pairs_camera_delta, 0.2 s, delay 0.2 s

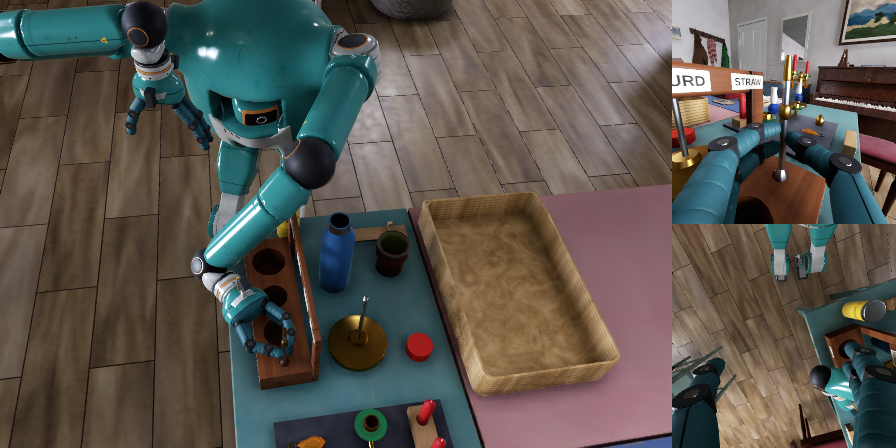R -321 -173 1112, -6 62 78, 99 15 -4, 126, tips 0 -75 146, 12 74 147, -12 74 147. L -99 226 1053, 66 61 -44, -75 47 -46, 3, tips 0 10 145, 12 -11 147, -12 -11 146. Base. Camera 1069, 6 -62 -78

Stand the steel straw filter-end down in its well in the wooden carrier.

R: position x=+0 y=+0 z=+0 | L: position x=+0 y=+0 z=+0 rotation rx=+0.1 ry=-0.5 rz=-0.6 grip=+1 thumb thumb_x=+0 thumb_y=+1 thumb_z=+0 index index_x=+0 index_y=-1 index_z=+0 middle middle_x=+0 middle_y=-1 middle_z=+0 | base forward=+0 left=+0 turn_left=+0.0
